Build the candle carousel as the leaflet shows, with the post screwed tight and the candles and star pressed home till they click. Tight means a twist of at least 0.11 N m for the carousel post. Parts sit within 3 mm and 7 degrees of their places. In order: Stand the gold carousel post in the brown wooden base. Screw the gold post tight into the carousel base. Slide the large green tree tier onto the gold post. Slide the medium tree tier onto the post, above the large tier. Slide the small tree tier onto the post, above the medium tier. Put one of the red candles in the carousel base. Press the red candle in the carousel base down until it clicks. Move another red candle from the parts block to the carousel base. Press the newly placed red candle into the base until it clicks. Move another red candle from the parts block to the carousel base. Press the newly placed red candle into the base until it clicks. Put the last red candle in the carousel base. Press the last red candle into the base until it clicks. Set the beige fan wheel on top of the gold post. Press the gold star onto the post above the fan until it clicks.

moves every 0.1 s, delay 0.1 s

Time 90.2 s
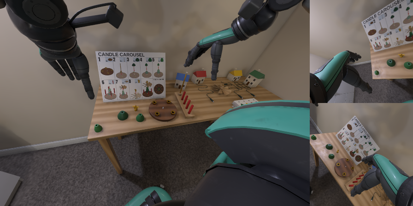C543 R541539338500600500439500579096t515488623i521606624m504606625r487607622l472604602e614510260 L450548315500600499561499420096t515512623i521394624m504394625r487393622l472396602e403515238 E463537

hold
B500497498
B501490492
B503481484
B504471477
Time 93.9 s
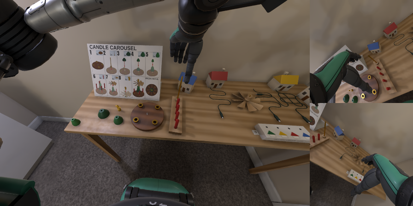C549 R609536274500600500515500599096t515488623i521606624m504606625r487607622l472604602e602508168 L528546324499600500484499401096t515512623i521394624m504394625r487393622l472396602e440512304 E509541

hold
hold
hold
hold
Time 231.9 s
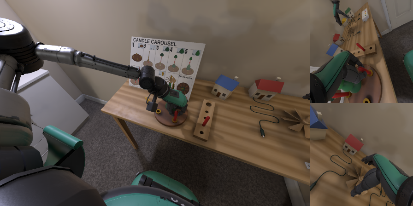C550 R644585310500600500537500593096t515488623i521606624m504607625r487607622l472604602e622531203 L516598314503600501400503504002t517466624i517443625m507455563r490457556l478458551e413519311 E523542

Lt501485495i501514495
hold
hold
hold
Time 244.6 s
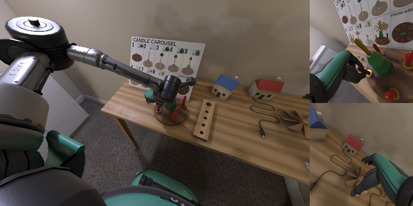C550 R644584310500600500537500593096t515488623i521606624m504607625r487607622l472604602e622531203 L496598329498600503546503411003t515466624i516442625m506455563r490458556l478458551e430522317 E523542

Lt500502500i500499500
Lt500502500i500498500
Lt500502500i499497500
Lt500504500i499494500m500502503r500500503l500501503
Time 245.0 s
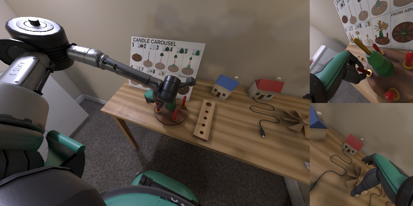C550 R644585309500600500537500593096t515488623i521606624m504607625r487607622l472604602e622531203 L495598329498600503546503411007t515469624i516441626m506455563r490458556l478458551e430522317 E523542

Lt500502500m500502504r500501504
Lm500501507r500503505l501502506
Lm500500506r500501506l500501503
L500495499503500501500m500500503e505494500
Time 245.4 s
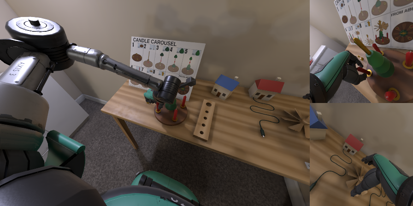C550 R644584309500600500537500593096t515488623i521606624m504607625r487607622l472604602e622531203 L495598329498600503546503411011t515472624i515435626m507457569r490460561l478460555e430522317 E523542

L500487498508500504500m500500502r500499503l500500502
L502481497512500507500m500500502r500500502
L503478495514500508500e524486502
L505481491513500507500m500500502l501500502e530482500
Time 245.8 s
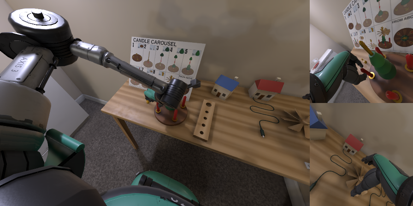C550 R644585310500600500537500593096t515488623i521606624m504607625r487607622l472604602e622531203 L496592329491598516545518413011t515472624i515435626m507457572r490459565l478460558e434519318 E523542

L508490485511500506500r500500501e538481498
L508497486508500504500m500499502e533485498
L503502492l500501501e519492497
L500505498e509497498
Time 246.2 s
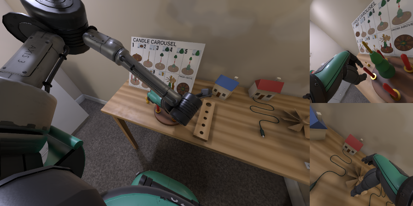C550 R644585310500600500537500593096t515488623i521606624m504607625r487607622l472604602e622531203 L498588324484594530543534416011t515472624i515435626m507457574r490460566l479460559e448511317 E523542

L500506500
L500508500
L500510499
L499513500
